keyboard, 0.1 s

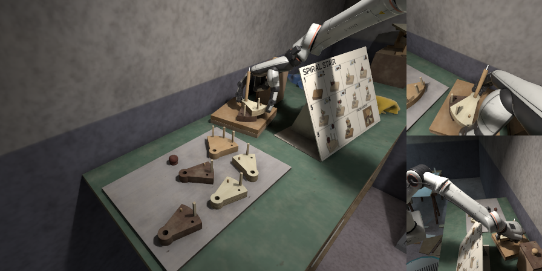R 193 411 825, -24 94 -25, -76 -2 65, 102, tips 21 3 176, 34 127 178, 9 125 178, -14 61 80, -31 59 73. Base. Camera 1349, 0 56 83, 100 1 0

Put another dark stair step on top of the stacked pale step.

> z6 thumb 0 1 0 ring 0 -1 6 little 0 1 3
